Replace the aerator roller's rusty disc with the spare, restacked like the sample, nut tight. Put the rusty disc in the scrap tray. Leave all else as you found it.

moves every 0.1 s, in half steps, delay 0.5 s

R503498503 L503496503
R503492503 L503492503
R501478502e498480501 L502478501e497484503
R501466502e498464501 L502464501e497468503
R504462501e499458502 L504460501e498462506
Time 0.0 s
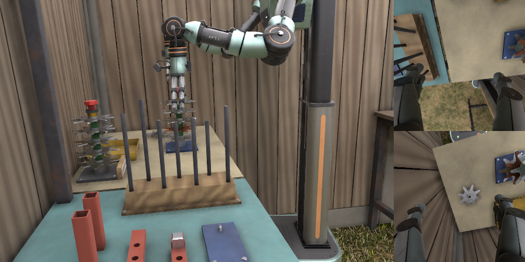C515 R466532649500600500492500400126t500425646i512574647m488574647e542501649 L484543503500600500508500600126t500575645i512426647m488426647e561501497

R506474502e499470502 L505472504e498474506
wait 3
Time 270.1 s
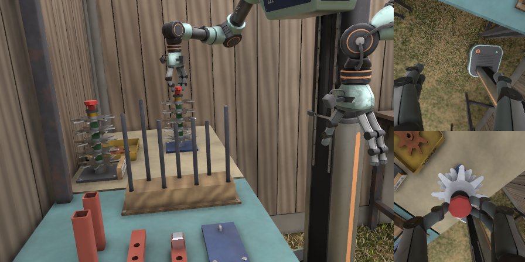C515 R476539579500600500556500583034t500474645i512525646m488525646e539485627 L583560414500600500465500594126t500575645i512426647m488426647e647460392

Rt500497500i500503500m500503500
R501500502498490501500t500497500i500503500m500503500
R501500502498458501500
R503498500500420500500
R503498500500398500500i500502500m500502500
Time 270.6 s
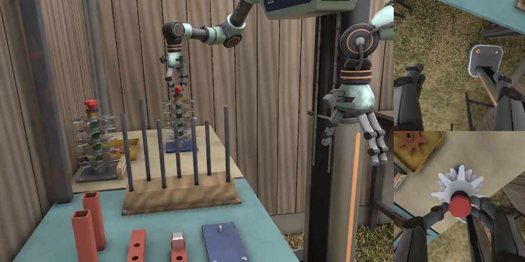C515 R476539579500600501556500583036t500473645i512526646m488526647e539485627 L583560414500600500465500594126t500575645i512426647m488426647e647460392

R503498500500392500500t500499500
R503498500500394500500
R502498499500394500500
R501498502500392500500
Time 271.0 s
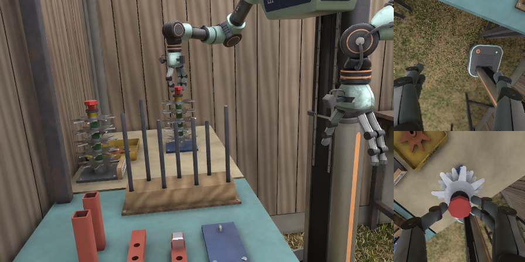C515 R476539579499600500550500586042t500470645i512529646m488529647e539484627 L583560414500600500465500594126t500575645i512426647m488426647e647460392

R501500502500392500500
R501500502500394500500
R502498499500392500500
R503498500500390500500
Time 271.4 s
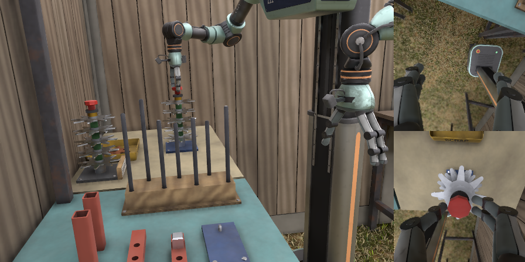C515 R476539579499600500471500596045t500468645i512531646m488531647e539484628 L583560414500600500465500594126t500575645i512426647m488426647e647460392

R503498500500392500500
R501498502502394499500
R501498502500392500500
R503498500500392500500
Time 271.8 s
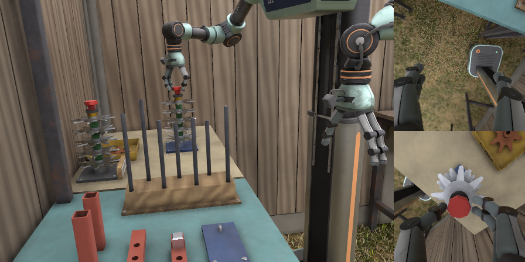C515 R476539579500600499412500548046t500468645i512531646m488531647e539484627 L583560414500600500465500594126t500575645i512426647m488426647e647460392

R503498500500390500500
R502500499500394500500
R501500502500392500500
R501498502500392500500
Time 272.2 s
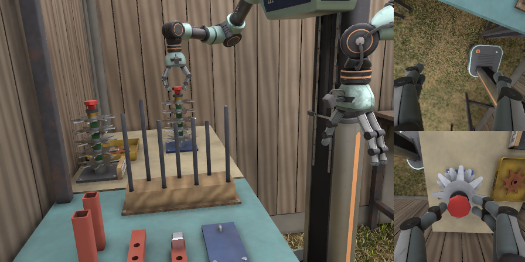C515 R476539579500600500404500471046t500468645i512531646m488531647e539485627 L583560414500600500465500594126t500575645i512426647m488426647e647460392

R501498502500392500500
R503498500500392500500
R503498500500394500500
R503498500500392500500
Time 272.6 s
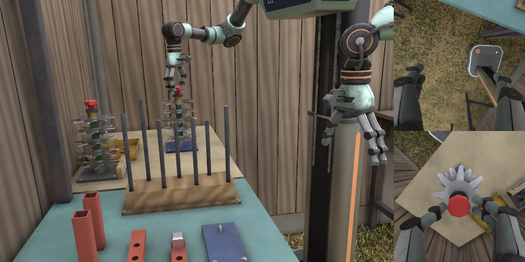C515 R476539579500600500453500412046t500468645i512531646m488531647e539485627 L583560414500600500465500594126t500575645i512426647m488426647e647460392

R501498502500390500500
R501498502500394500500
R501498502500394500500
R503498500500392500500
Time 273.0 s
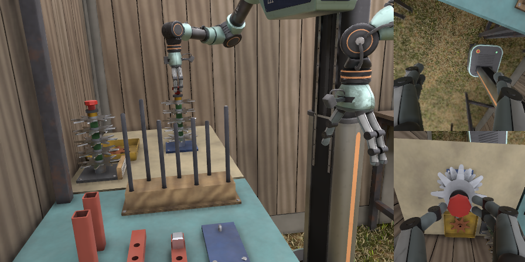C515 R476539579500600500520500402046t500468645i512531646m488531647e539485627 L583560414500600500465500594126t500575645i512426647m488426647e647460392

R503500500500398500500
R503500500500438500500
R503498500500476500500
hold
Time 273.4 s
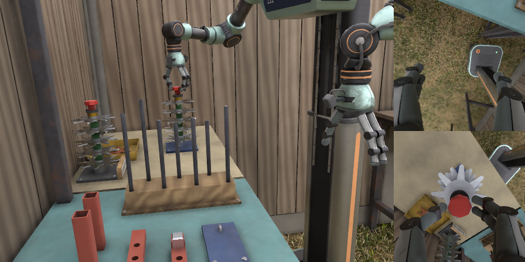C515 R476539579500600500588500453046t500468645i512531646m488531647e539485627 L583560414500600500465500594126t500575645i512426647m488426647e647460392

R501498502
Rt500504500i500496500m500496500
Rm500495500
Rt500504500i500496500m500495500
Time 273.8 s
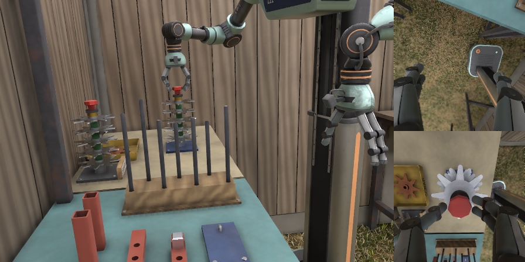C515 R476539579500600500599500517046t500468645i512531646m488531647e539485627 L583560414500600500465500594126t500575645i512426647m488426647e647460392

R502498499500502500500t500504500i500496500m500495500
Rt500499500i500496500m500499500
R503500500500502500500t500501500i500500501
Rt500511497i500492498m500491498
R501498502500502500500t500523492i500484495m500483495
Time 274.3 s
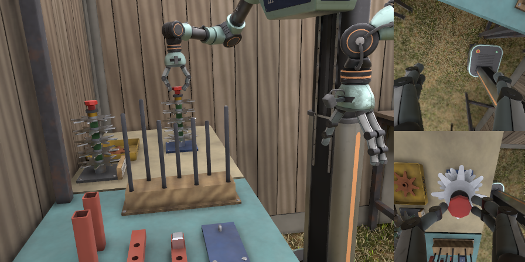C515 R476539579500600500598500519043t500469645i512530646m488530647e539485627 L583560414500600500465500594126t500575645i512426647m488426647e647460392

R500498500500510500500t500530487i500478492m500477492
R501498502501542502500t500529488
R503498500500578503500t500529488i500477492m500476492
R503498500498598501500
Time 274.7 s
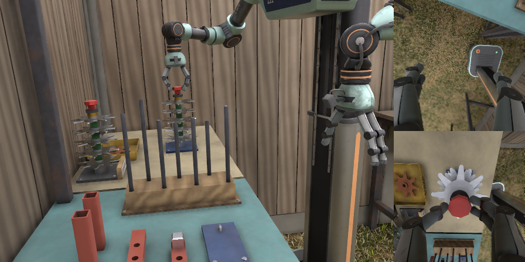C515 R476539579500600500598500518039t500471645i512527647m488527647e539485627 L583560414500600500465500594126t500575645i512426647m488426647e647460392

R503498500500606500500
R503498500500608500500m500477492
R502498499501608502500
R502498499501608502500
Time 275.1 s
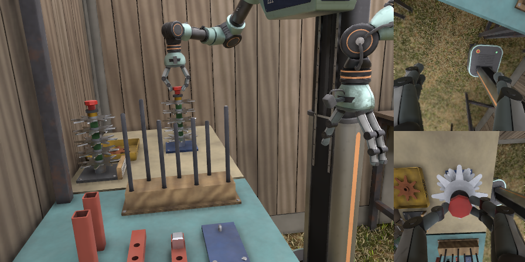C515 R476539579500600501600500504034t500474644i512525646m488526646e539486626 L583560414500600500465500594126t500575645i512426647m488426647e647460392

R502498499500608500500
R502498499500608500500
R502498499501608502500
R502498499501608502500
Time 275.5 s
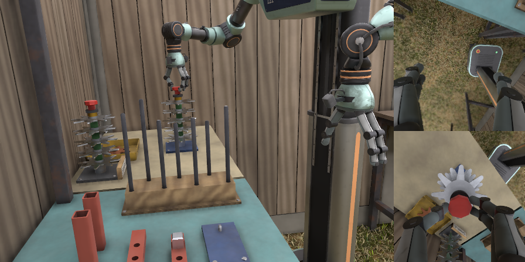C515 R476539579500600500576500435034t500474645i512525646m488525646e539485627 L583560415500600500465500594126t500575645i512426647m488426647e647460392

R502498499500608500500
R500498500500608500500
R499498498501608502500
R499498498501608502500
